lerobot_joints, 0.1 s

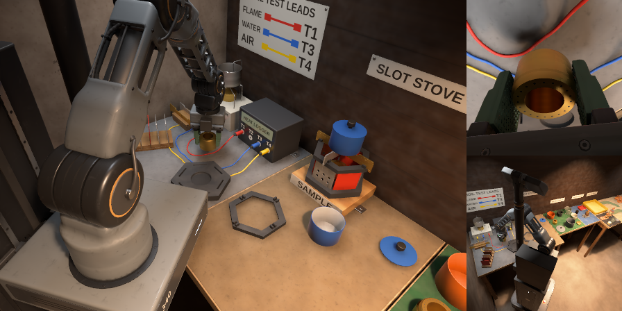R joints -85 38 104 0 37 -14, 95 454 933, 0 0 -100, 99 16 0, 52. Torso joints 580. Base. Camera 341 -294 1485, -17 77 -62, 97 25 4
{"j1.pos": -85.5, "j2.pos": 38.5, "j3.pos": 104.2, "j4.pos": 0.2, "j5.pos": 37.5, "j6.pos": -13.8, "grip.pos": 55, "t1.pos": 580.0, "forward.pos": 0.0, "left.pos": 0.0, "turn_left.pos": 0.0}

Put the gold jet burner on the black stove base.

{"j1.pos": -83.8, "j2.pos": 31.6, "j3.pos": 116.9, "j4.pos": 0.2, "j5.pos": 31.8, "j6.pos": -18.5, "grip.pos": 43, "t1.pos": 580.0, "forward.pos": 0.0, "left.pos": 0.0, "turn_left.pos": 0.0}
